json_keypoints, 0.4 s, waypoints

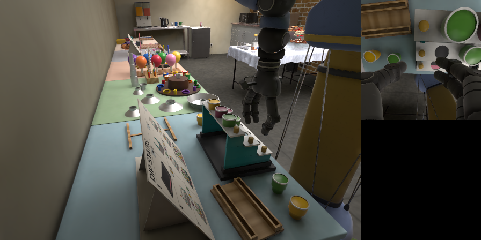R 602 -96 208, 0 1 -100, -49 -87 0, 55, tips 0 -40 177, 15 38 178, -15 38 178. Base. Camera 1178 184 543, -57 -67 -47, -75 66 -3
{"arm": {"points": [602.6, -96.7, 327.7, 620.6, -63.1, 207.8, 583.9, -129.1, 207.6], "thumb": [0.0, -39.6, 176.6], "index": [15.2, 38.4, 178.1], "middle": [-15.2, 38.4, 178.3]}, "base": [0.0, 0.0, 0.000]}

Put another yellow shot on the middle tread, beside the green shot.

{"arm": {"points": [650.6, 46.0, 296.6, 671.4, 78.8, 176.9, 632.4, 13.7, 176.3], "thumb": [0.0, -39.8, 176.6], "index": [15.2, 37.7, 178.0], "middle": [-15.2, 38.6, 178.2]}, "base": [-0.1, 0.0, 0.000]}
